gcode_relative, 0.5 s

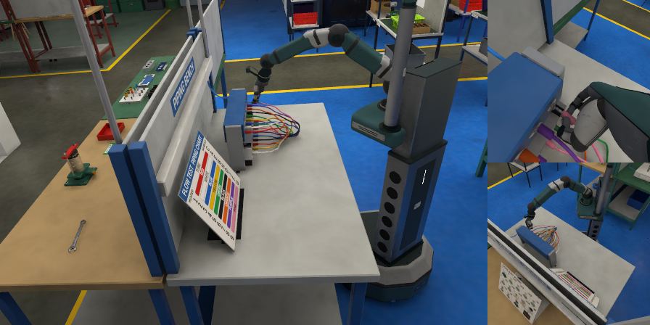R 587 427 165, -25 55 -80, 72 -45 -53, 2, tips 19 34 106, 18 57 108, 7 45 62. Base. Camera -883 1355 964, 72 -41 -55, -54 -84 -9

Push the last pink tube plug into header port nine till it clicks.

G91 G1 X5.6 Y4.6 Z1.2 A-1.8 B1.1 C2.9 S0.4
